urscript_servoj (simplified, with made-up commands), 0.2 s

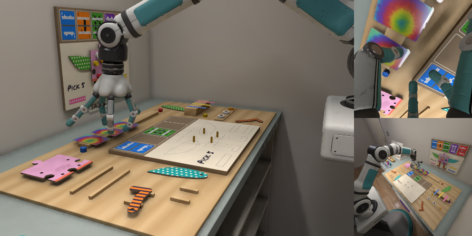R joints -15 46 72 -1 58 -141, 716 167 68, 7 0 -100, -91 40 -7, 63, tips 0 -39 147, 113 -37 129, 23 32 146, -23 32 147, -111 -36 131. Torso joints 642. Base. Camera 171 903 336, 40 -88 -27, -91 -42 0
servoj([-0.2531, 0.8042, 1.2551, -0.0177, 1.0092, -2.4661])
rq_move(154)
set_thumb([0.000, -0.039, 0.147])
set_index([0.113, -0.037, 0.129])
set_middle([0.023, 0.032, 0.146])
set_ring([-0.023, 0.032, 0.147])
set_little([-0.111, -0.036, 0.131])
set_torso([0.642])
set_base([0.000, 0.000, 0.0000])

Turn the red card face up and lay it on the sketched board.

servoj([-0.2193, 0.8192, 1.2325, -0.0181, 1.0292, -2.0846])
rq_move(122)
set_thumb([0.000, -0.050, 0.147])
set_middle([0.030, 0.041, 0.146])
set_ring([-0.030, 0.041, 0.147])
set_little([-0.113, -0.037, 0.129])
set_base([0.000, 0.000, 0.0003])
